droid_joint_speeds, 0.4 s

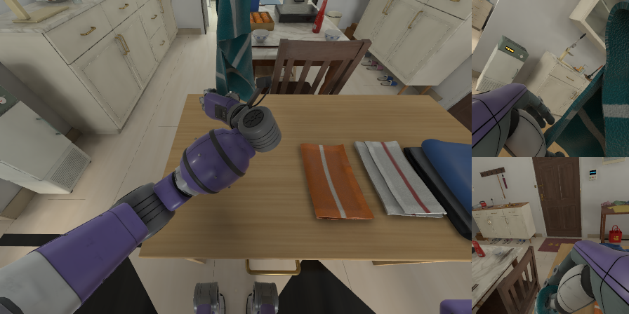R joints 159 -6 -92 51 65 -115 142, 620 -9 1260, 67 1 -74, 3 -100 1, 0, tips 9 40 124, 22 49 125, 5 54 126, -13 47 122. L joints 70 4 -55 101 -42 -105 143, 610 35 931, 93 -11 -34, -11 -99 0, 45, tips 16 -21 124, 21 -78 125, 4 -82 125, -12 -82 122. Torso joints 344. Base. Head 0 54. Camera 182 0 1213, 58 0 -81, 0 -100 0

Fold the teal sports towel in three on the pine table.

[0.00, 0.00, 0.00, 0.00, 0.00, 0.00, 0.00, 1.00, 0.000, 0.000, 0.000, 0.000, 0.000, 0.000, 0.000, 0.000, 0.000, 0.000, 0.000, 0.000, 0.00, 0.00, 0.00, 0.00, 0.00, 0.00, 0.00, 0.40, 0.000, 0.000, 0.000, 0.000, 0.000, 0.000, 0.000, 0.000, 0.000, 0.000, 0.000, 0.000, 0.000, 0.000, 0.000, 0.000, 0.00, 0.00]
